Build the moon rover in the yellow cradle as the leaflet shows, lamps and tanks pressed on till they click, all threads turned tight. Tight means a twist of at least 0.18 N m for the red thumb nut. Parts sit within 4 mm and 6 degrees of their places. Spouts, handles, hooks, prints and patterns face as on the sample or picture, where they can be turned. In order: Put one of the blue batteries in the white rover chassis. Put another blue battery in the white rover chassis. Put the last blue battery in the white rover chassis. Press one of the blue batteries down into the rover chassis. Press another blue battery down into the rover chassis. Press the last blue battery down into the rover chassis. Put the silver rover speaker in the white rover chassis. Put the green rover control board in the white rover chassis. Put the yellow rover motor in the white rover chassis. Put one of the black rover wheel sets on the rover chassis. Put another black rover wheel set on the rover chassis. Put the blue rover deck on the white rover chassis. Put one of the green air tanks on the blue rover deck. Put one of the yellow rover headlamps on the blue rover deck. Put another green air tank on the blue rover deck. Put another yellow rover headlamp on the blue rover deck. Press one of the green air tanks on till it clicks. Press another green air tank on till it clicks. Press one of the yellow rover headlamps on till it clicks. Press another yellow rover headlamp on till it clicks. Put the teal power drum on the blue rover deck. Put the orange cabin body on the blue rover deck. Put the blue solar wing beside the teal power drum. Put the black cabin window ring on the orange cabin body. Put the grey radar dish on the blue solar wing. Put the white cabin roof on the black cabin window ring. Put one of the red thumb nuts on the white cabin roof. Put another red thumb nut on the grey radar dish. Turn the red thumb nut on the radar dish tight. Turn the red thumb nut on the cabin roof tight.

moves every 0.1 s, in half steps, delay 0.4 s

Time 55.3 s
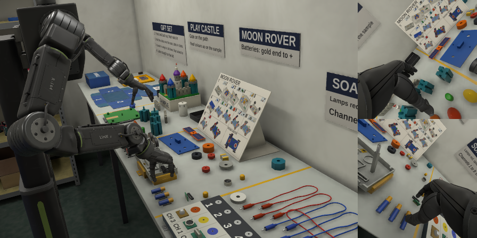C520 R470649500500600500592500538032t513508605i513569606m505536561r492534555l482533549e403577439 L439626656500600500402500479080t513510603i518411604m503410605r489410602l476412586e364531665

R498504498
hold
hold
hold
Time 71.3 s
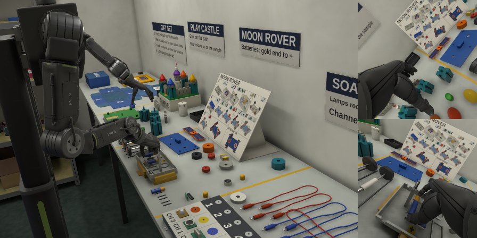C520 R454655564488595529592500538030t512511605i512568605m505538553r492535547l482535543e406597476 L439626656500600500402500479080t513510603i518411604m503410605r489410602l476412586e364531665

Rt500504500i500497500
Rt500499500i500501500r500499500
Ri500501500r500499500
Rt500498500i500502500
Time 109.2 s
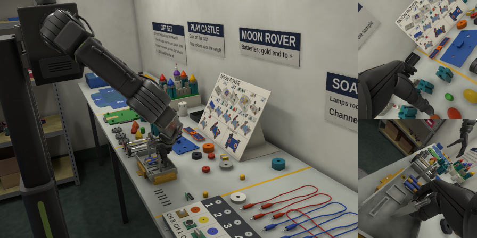C520 R468658548500600500462500592022t512522605i520556605m506557605r492536547l482535543e471570469 L440626656500600500402500479080t513510603i518411604m503410605r489410602l476412586e364531665

Rt500499500i500501500m500501500
Rt500499500i500502500m500502500
Rt500499500i500503500m500503501
Rt500498500i500503500m500504501
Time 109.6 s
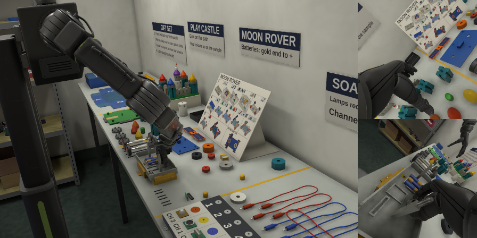C520 R468658549500600501462499592022t512521605i520556605m506556605r492536547l482535543e471570469 L439626656500600500402500479080t513510603i518411604m503410605r489410602l476412586e364531665

Rt500497499i500504500m500506501
Rt500497499i500502500m500507501
Rt500498500
Rm501506501
Rm500501500r500500501l500500501
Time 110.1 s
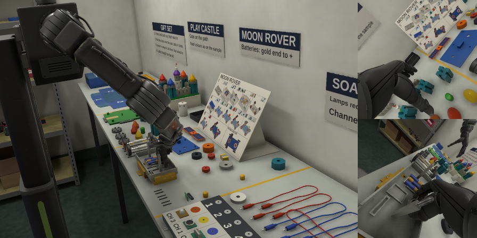C520 R468658549500600501462499592027t512519605i520559605m506557604r492536547l482535543e471571469 L439626656500600500402500479080t513510603i518411604m503410605r489410602l476412586e364531665

Rt501501500m500498500r500498505l500498504
Rr500499503l500499503
Ri500501500r500498505l501498503
Rr500499504l501499503
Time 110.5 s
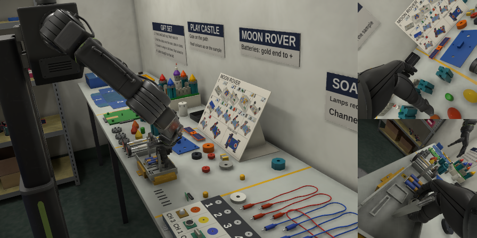C520 R468659548500600500462500592034t511516605i520561605m506564605r492536547l482535543e471571469 L440627656500600500402500479080t513510603i518411604m503410605r489410602l476412586e364531665

Rr500499504
Rr500500502
R500488498r500500501l500500501
R500470498r500500501l500500501
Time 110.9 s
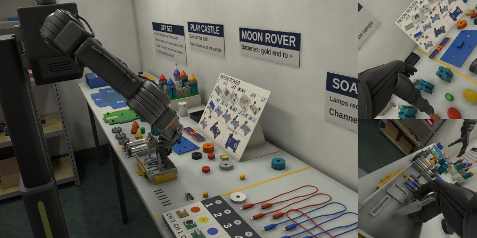C520 R468659548500600500462500592032t512517605i520561605m506562605r492534552l482533547e471571469 L439626656500600500402500479080t513510603i518411604m503410605r489410602l476412586e364531665

R498444498l500500501
R498418498
R500410498e522456473
R498420498
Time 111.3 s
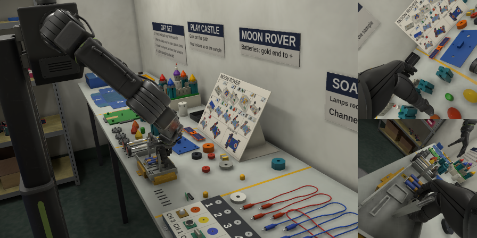C520 R468658548500600500462500592032t512517605i520562605m506562605r492534555l482533549e471570468 L440626656500600500402500479080t513510603i518411604m503410605r489410602l476412586e364531665

R498444498
R498468498
hold
hold
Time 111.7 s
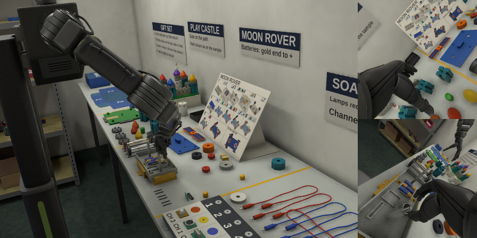C520 R468645549500600500462500592032t512517605i520562605m506562605r492534556l482533550e474563463 L440626656500600500402500479080t513510603i518411604m503410605r489410602l476412586e364531665

hold
hold
Rt500499500i500501501
Rt500494501i499508502m499493497
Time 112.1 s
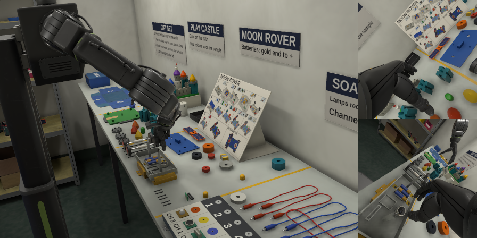C520 R468640548500600500462500592032t512517605i520562605m506562605r492534556l482533550e475562462 L440626656500600500402500479080t513510603i518411604m503410605r489410602l476412586e364531665

Rt500484501i496518501m498482483
Rt500477499i495523498m499476467
Rt501479498i495518497m501484463
Ri496510497m501494476
Rm501498492
Rm500500497
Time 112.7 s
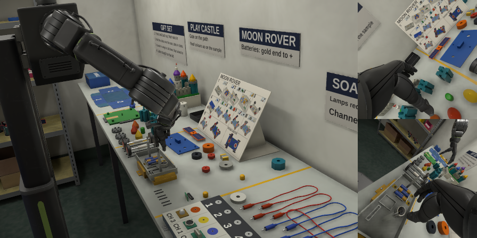C520 R468640548500600500462500592042t512507606i518575607m504548594r492534556l482533550e475562462 L440626656500600500402500479080t513510603i518411604m503410605r489410602l476412586e364531665

Rt500499500m500500498
hold
hold
hold
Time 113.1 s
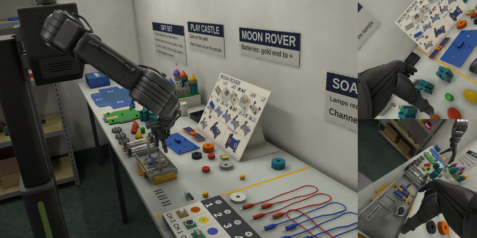C520 R468640548500600500462500592060t513490603i513589604m505536564r492534556l482533550e475562462 L440626656500600500402500479080t513510603i518411604m503410605r489410602l476412586e364531665

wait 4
R504488483501500496500
R511478464501502494500t500504501i500492502
R523478432504504487500t500510501i500486502
R535488404505506481500t500513501i500483501
R541500383505506477500i500488500
R544508377505506475500i500495500
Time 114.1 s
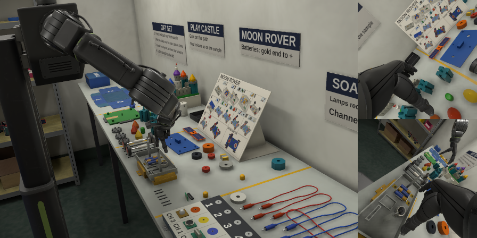C520 R468639547501600501462500592060t513490603i513589604m505537562r492534556l482533550e474560460 L440627656500600500402500479080t513510603i518411604m503410605r489410602l476412586e364531665

R545514375505506475500t500503499i500495500
R545518375504508473500t500503498
R546522377504508473500t500508499
R544530379505506475500t500503500i500495500r500500499
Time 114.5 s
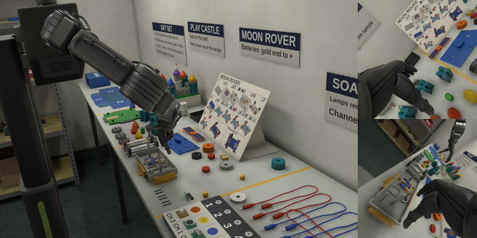C520 R474637532512599503465501594038t513503607i513571605m505537562r492534556l482533550e469553446 L439626656500600500402500479080t513510603i518411604m503410605r489410602l476412586e364531665

R539550390503506477500i500499500r499500500
R537566404503506479500t499500500r499500500
R527568432502504484500t500506500i500497500m500500499r500500499
R514558458t500502500i500501500m500499500r501500500
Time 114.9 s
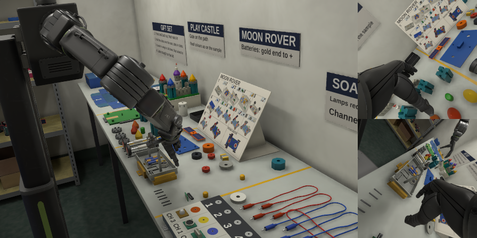C520 R482640512526596505469503595030t513509604i513567605m505537562r492534556l482533550e462546435 L440626656500600500402500479080t513510603i518411604m503410605r489410602l476412586e364531665

R503538479t500502500m500500501
R501522492m500500501
R500510498
hold
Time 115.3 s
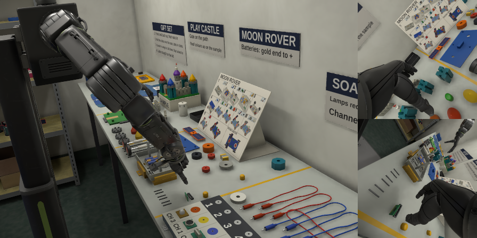C520 R488650497536593506472505596026t513511605i513564605m505537562r491534555l482533550e455552433 L440626656500600500402500479080t513510603i518411604m503410605r489410602l476412586e364531665

R498502500
hold
hold
hold
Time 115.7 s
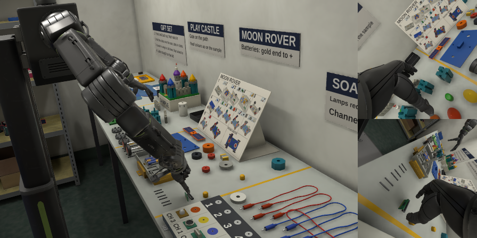C520 R489654496537593506472505596027t513512605i513566605m505536563r492534555l482533550e454554433 L440626656500600500402500479080t513510603i518411604m503410605r489410602l476412586e364531665

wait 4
R498516500
R498530500
R498540500
R500538500t500503500i500497500
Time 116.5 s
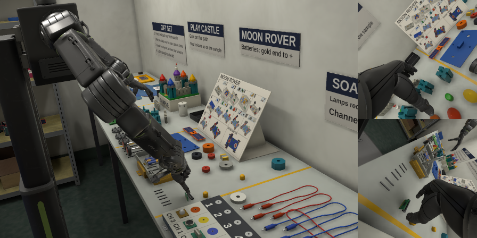C520 R488655496537593506472505596027t513512605i513566605m505536563r492534555l482533550e454554434 L440626656500600500402500479080t513510603i518411604m503410605r489410602l476412586e364531665

R498530498t500505500i500495500
R498518498t500505500i500495500
R498508498t500505500i500495500
Rt500505500i500495500
